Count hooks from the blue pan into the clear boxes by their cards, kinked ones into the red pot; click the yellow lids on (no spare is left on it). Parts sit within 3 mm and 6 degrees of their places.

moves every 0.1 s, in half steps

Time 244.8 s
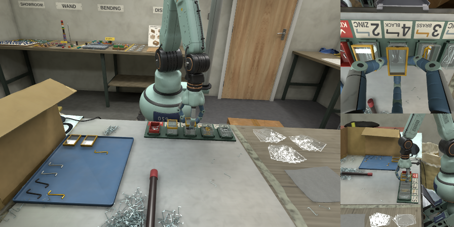C527 R527607440500600499586500449045t500469646i527516647m474515646e506470481

R501514502502502499500i481485490m518490492
R501514502
R500512500500502500500
hold
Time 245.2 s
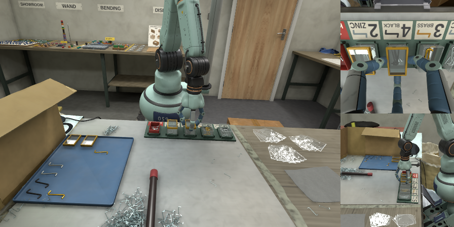C527 R527610440500600500585500448045t500469646i528515646m475515646e507471478

R500502500
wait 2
Rt500509497i489492496m509494497
Rt500501500i499500500m501500500
Rt500498500i502501500m498501500
Rt500496500i503502500m497502500
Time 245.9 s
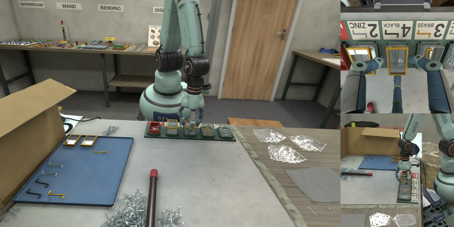C527 R527610440500600500585500448050t500467647i530517647m473516646e507471478

Rt500494500i504502500m494503500
Rt500495500i504503500m494503500
Ri502502500m496502500
Rt500499500
hold
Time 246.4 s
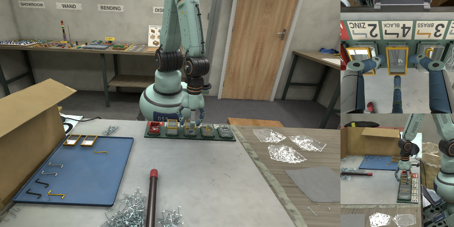C527 R527610440500600500585500448061t500461647i533519647m467519646e507471478

hold
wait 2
R500492500
R500480500
R500474500
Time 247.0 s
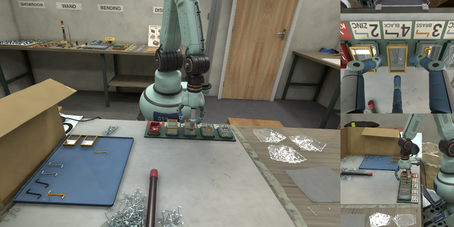C527 R527607440500600500585500448061t500461647i533519647m467519646e506470480

R500478500
R502486499
R500494500
R500498500
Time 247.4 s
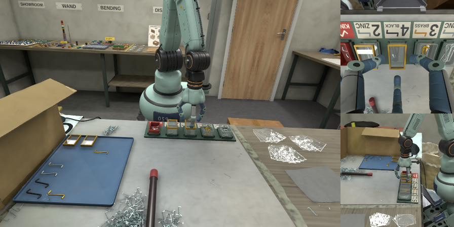C527 R527604440500600500585500448061t500461647i533519647m467519646e505469483

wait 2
Rt500506502i496498502m504497502
hold
Rt500506502
Rt500506502i496497502m504498502
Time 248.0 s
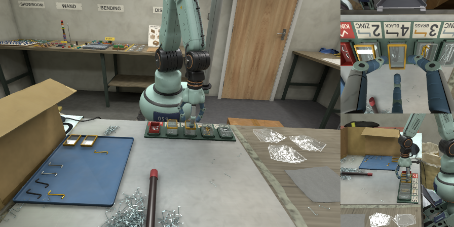C527 R527604440500600500585500448051t500468649i530517649m471517648e505469483

Rt500507501i495497501m504498501
Rt500509500i494497500m505497501
Rt500511499i493496499m506496500
Rt500511498i493496499m507496499
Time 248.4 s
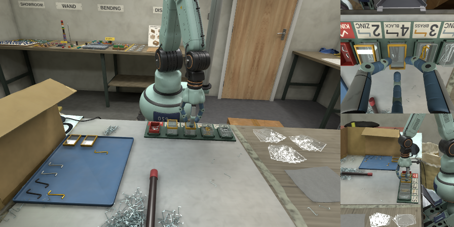C527 R527604440500600500585500448034t500479649i523514649m476514649e505469483

Rt500511498i493496499m507496499
Rt500511497i493496499m507496499
Rt500511497i493496499m507496499
Rt500508497i493496498m507496498
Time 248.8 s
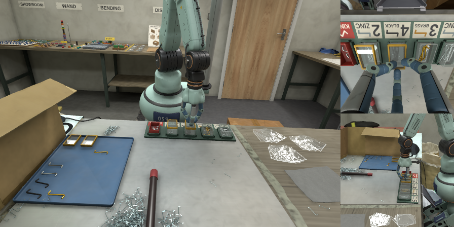C527 R527604440500600500585500448012t500493646i515509648m484509648e505469483

Rt500504500i492495498m508495498
R499502503t500502502i493496499m507496499
R501502506m506497499
R501502508i495497500m505497500
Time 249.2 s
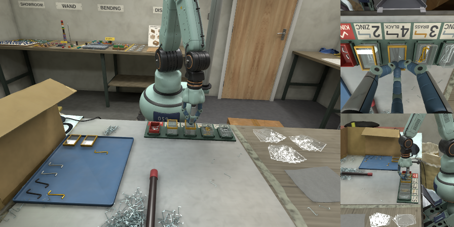C527 R527605441500600500585500448001t500495647i509505648m491505647e505469483

R501502508t500501499i494496499m506497499
R499502509t500504498i494496497m506497497
R499502507t500505497i494496496m506497496
R500502504
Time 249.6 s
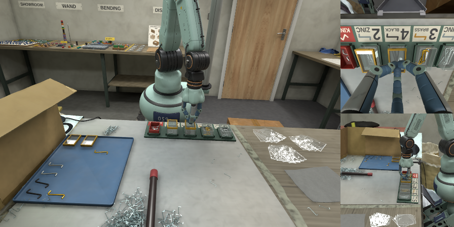C527 R527605442500600500585500448000t500495647i507504648m493505647e505469484

Rm505496497
hold
hold
R500504500
R500508500t500504498i495497497m505497497
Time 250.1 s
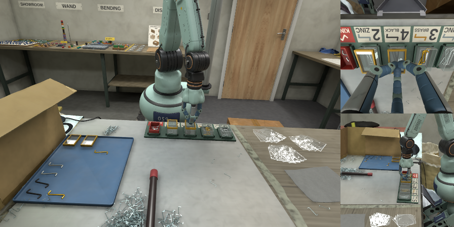C527 R527606442500600500585500448000t500495647i507505647m492505647e505469483

R500510500
R500512500
R500514500
R500518500t500518489i478487484m522487484
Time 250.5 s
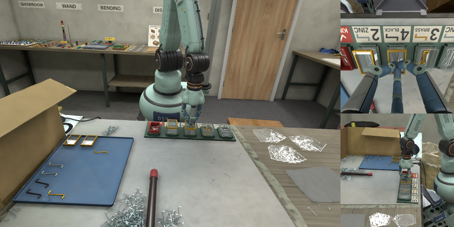C527 R527607442500600500585500448000t500495647i507505647m492505647e506469482

R498520501t500530476i464479464m536479464
R500524500t500537467i458475449m542475449
Rm541475451
R502520499i460475452
R502514499t500535469m540475452
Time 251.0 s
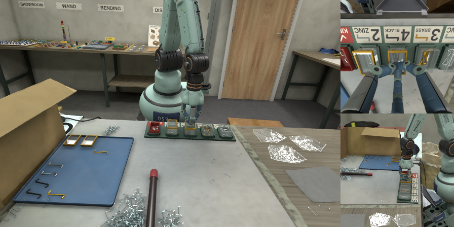C527 R527607442500600500585500448000t500497645i505505645m495505645e506470482

R502504499
R502492499
R502480499
R500482500
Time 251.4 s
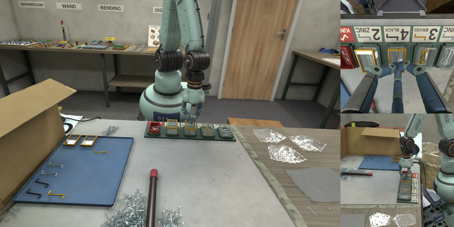C527 R527604442500600500585500448000t500497645i505505645m495505645e505469484

hold
hold
R486490497t500534470i461475453m539475453
R468482492t500521483i472482471m528482471
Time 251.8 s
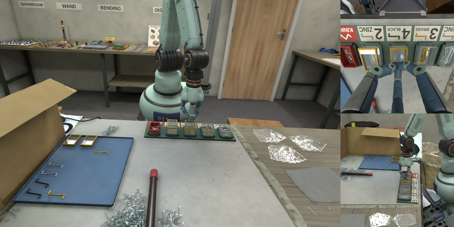C527 R526603442500600500585500448000t500497645i505505645m495505645e504468485

R444486485501500502500t500491497i501498494m499498494
R419496478t500472501i525513501m475513501
R406502475t500466502i528516503m472516503
R404502474501498502500
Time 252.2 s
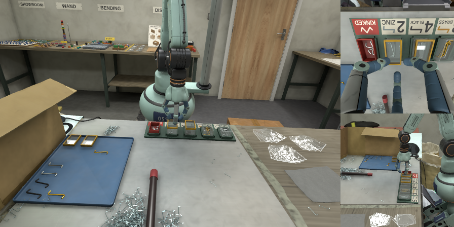C527 R507602437500600500585500448045t500468646i526515646m474515646e501468487

R401502473
R399504472t500497500i504502500m496502500
R399504472500500504500
R399502474
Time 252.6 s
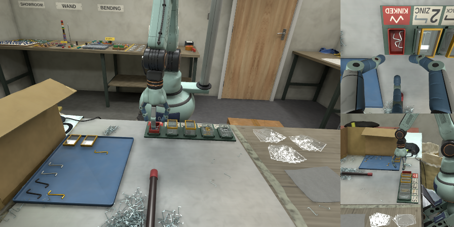C527 R485602431499600501586502449060t500461646i533519647m467519647e498469482

R399502472
R399504472
R401504473500500504500
R399502472
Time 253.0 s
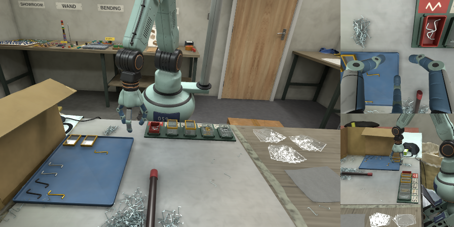C527 R463603425497600501586503449060t500461646i533519647m467519647e491473475

R401502473
R401504473
R399510472500498504500
R404518474
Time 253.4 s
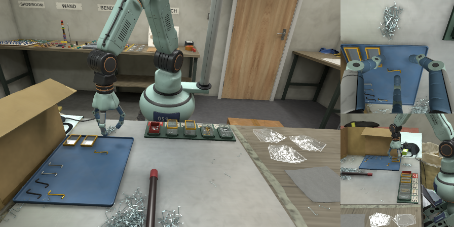C527 R441604419496600501586504449060t500461646i533519647m467519647e481478467

R413526474
R421532478
R441530484
R466520491499500503500
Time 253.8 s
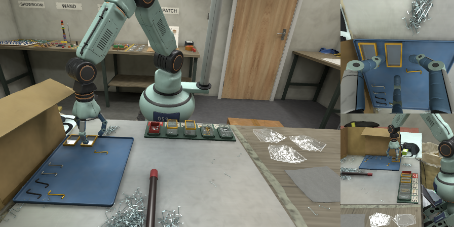C527 R426611414496600501586504449060t500461646i533519647m467519647e471487460

R485510496
hold
hold
hold
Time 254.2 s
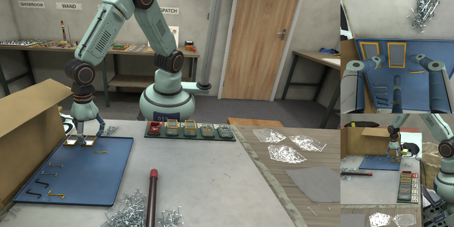C527 R425611414495600501586505449060t500461646i533519647m467519647e470488460

hold
R500514504501500502500
R499528509502498504500
R499532507
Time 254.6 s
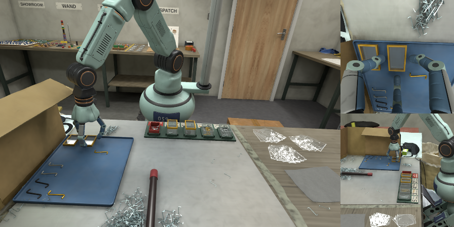C527 R425615415493600501586506450060t500461646i533519647m467519647e469489459

R499528503
R498516501
hold
hold
Rt500506500i495497500m506497500
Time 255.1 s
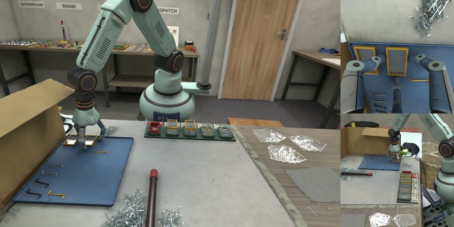C527 R424618415493600501586506450060t500461646i533519647m467519647e468491457

Rt500512500i489494500m511494500
Rt500512500m511494500
Rt500506500i495497500m504498500
Rt500505497i492495496m508495496
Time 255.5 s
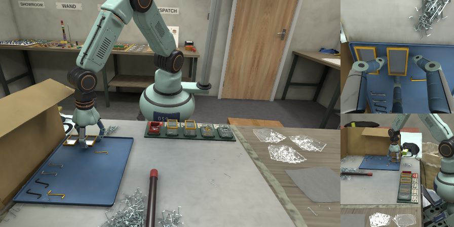C527 R424618415493600501586506450048t500468648i528517648m472516648e468490457

Rt500511495i484490492m516490492
Rt500516493i479487489m521487489
Ri480488491m520489491
hold
hold
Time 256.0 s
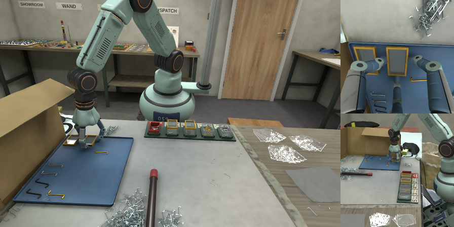C527 R424618415493600501586507450045t500469646i527516646m474515646e468491457

R503480501
R510460502
R530442504
R552436510
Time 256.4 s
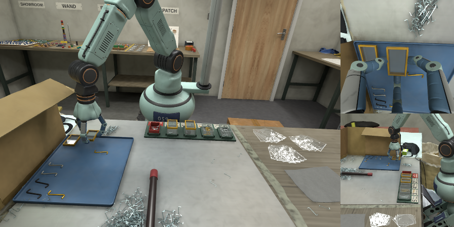C527 R427610416493600501586506450045t500469646i527516646m474515646e472486461

R576452515
R592474517500502500500
R602488519
R605496520
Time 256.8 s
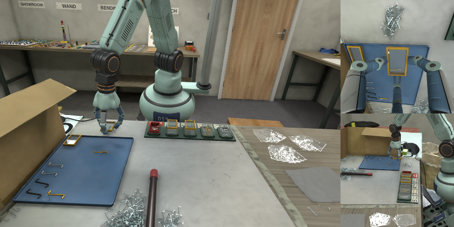C527 R446603420492600501586507449045t500469646i527516646m474515646e484477469

R605500520
R602500519
R601500517
R601500517
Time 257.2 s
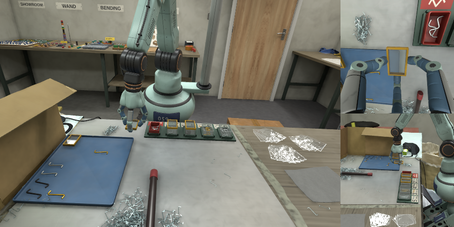C527 R469603424492600501586507449045t500469646i527516646m474515646e493473475

R605500520i482487492
R602500519
R602500519
R602500519502500499500
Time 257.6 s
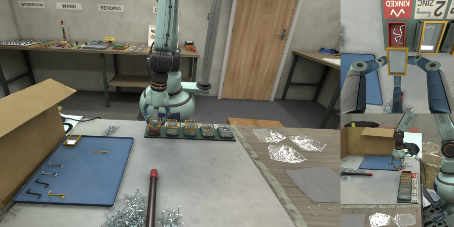C527 R492603429493600501586507449045t500469646i527515646m474515646e499470480

R604500518
R603500517
R601500517
R604502518
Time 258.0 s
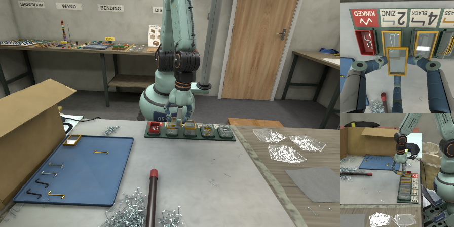C527 R514603433492600501586507449045t500469646i527515646m474515646e504470481

R606502518
R604502518499502498500
R599504516
R587510515
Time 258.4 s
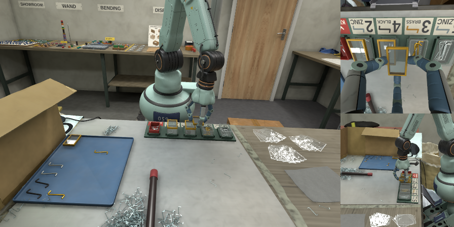C527 R537603438492600501585507449045t500469646i527515646m474515646e511471479

R563516510
R539518505
R519512503
Rm518489492
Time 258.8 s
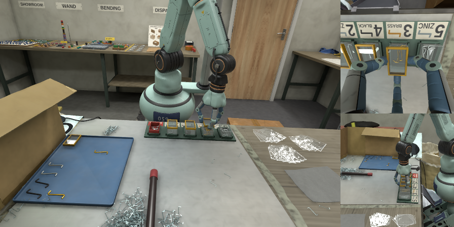C527 R546606440493600501585507449045t500469646i527515646m474515646e516473476

hold
hold
hold
R501508497
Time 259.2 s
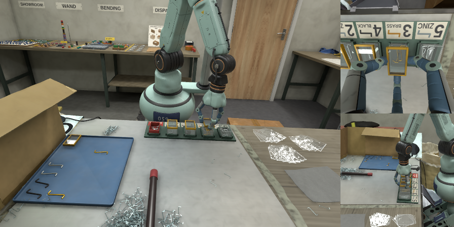C527 R546606440493600501585507448045t500469646i527515646m474515646e516473476

R501516497
R502516499500502500500
R500512500
hold
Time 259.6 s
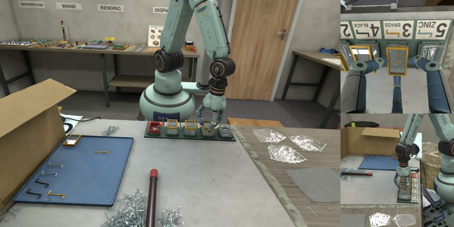C527 R547610439493600502585507448045t500469646i527515646m474515646e517475473

R500502500
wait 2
Rt500508498i490493497m509494497
Rt500501500i499500500m501500500
Rt500498500i502501500m498501500
Rt500496500i503502500m497502500
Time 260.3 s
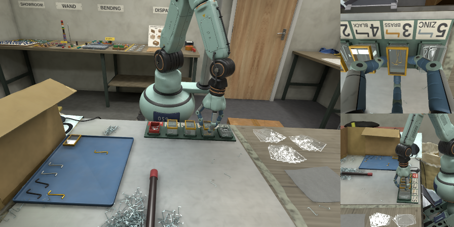C527 R547610439493600502585507448049t500467647i529517647m473516647e517475473

Rt500495500i504502500m494503500
Rt500495500i504502500m494503500
Rt500498500m496502500
Ri501501500
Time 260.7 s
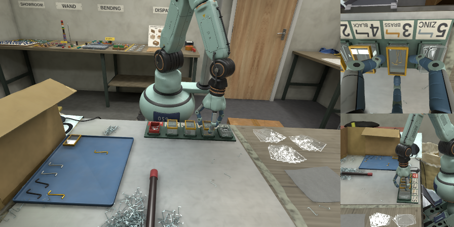C527 R547610439493600502585507448060t500462647i533519647m467519646e517475473

hold
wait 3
R500494500
R500480500
R500474500500500496500
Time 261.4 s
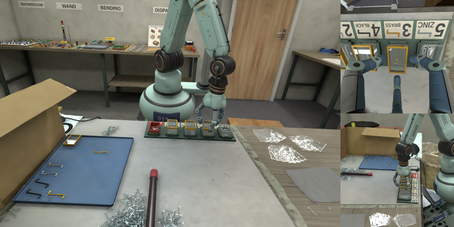C527 R547607439494600502585506448060t500462647i533519647m467519646e516474474

R498478501497500488500
R498486501497500488500
hold
hold
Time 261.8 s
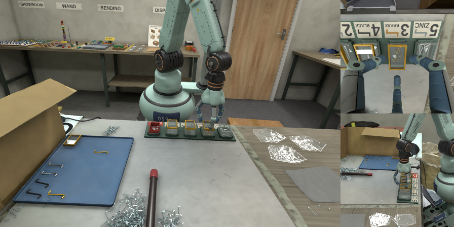C527 R546605439500600500585500448060t500462647i533519647m467519646e513472478

hold
Rt500505500i496498500m504498500
R499500503
Rt500505500i496498500m504498500
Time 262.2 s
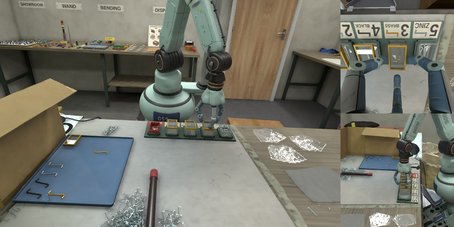C527 R546605440500600500585500448053t500466646i530518647m470517646e513472478

R501500502t500505500i496497500m504498500
R502500504t500505500i496497500m504498500
Rt500505500i496498500m504498500
R499502503t500505500i496498500m504498500
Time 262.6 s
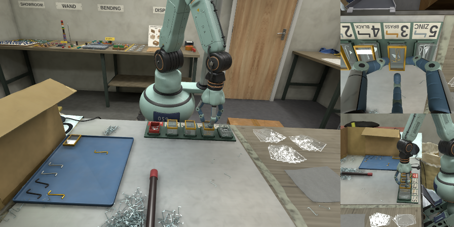C527 R547605440500600500585500448042t500472646i526515647m474515646e513472478

R499502503t500505500i496498500m504498500
Rt500505500i496498500m504498500
R501500502t500505500i496498500m504498500
R499500503t500505500i496498500m504497500
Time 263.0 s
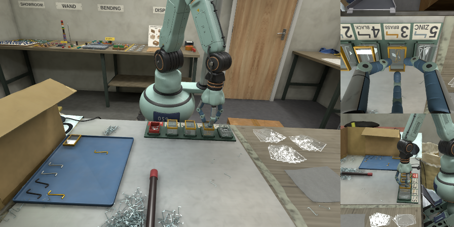C527 R547605441500600500585500448033t500478646i522513647m478513646e513472478

R499500503t500505500i496497500m504497500
R501500502t500505500i496497500m504497500
R501500502t500505500i496497500m504498500
R499500503t500505500i496498500m504498500
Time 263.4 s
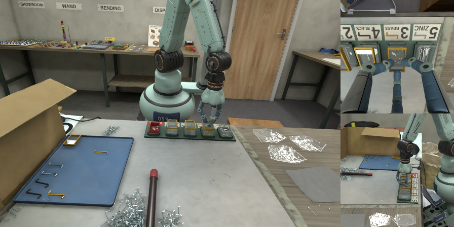C527 R547605441500600500585501448020t500484646i517509647m483510647e513472479

R499502503t500505500i495498500m504498500
R501502502t500505500i495498500m504498500
R502500504t500505500i495497500m504498500
Rt500505500i496497500m504497500
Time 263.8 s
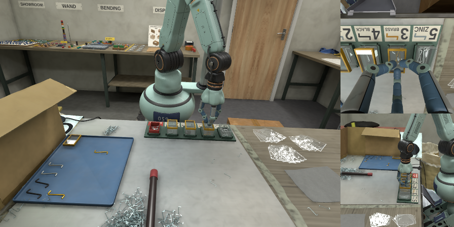C527 R547605442500600500585501448009t500491647i511507647m487507647e513471479

Rt500505500i495497500m504497500
Rt500505500i495497500m505497500
Rt500503500i495497500m505498500
Ri495497500m505497500
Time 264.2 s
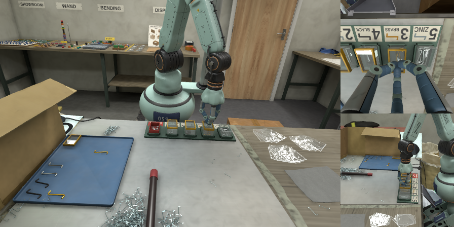C527 R547605442500600500585501448001t500494647i508505648m491505647e513471479

Ri497498499m504498499
R500502500t500506498i493496496m506496497
R500506500
R500508500t500505497
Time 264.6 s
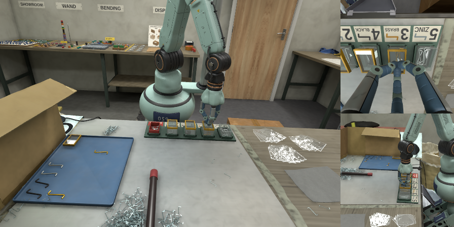C527 R547606442500600500585501448000t500495648i507505648m493505648e513472478

R500510500t500504497i495496497m505497497
R500510500i494496497
R498514501t500512494i485491491m514492491
R498520501t500526483i469482473m531483474
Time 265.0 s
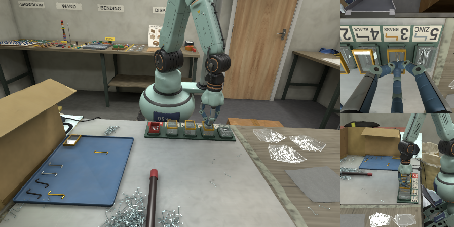C527 R547607442500600500585500448000t500495647i506504647m493504647e514472478

R498522501t500537469i458476451m541476452
R498524501t500538467i458475448m541476449
Rt500537467
hold
R499514498t500536468
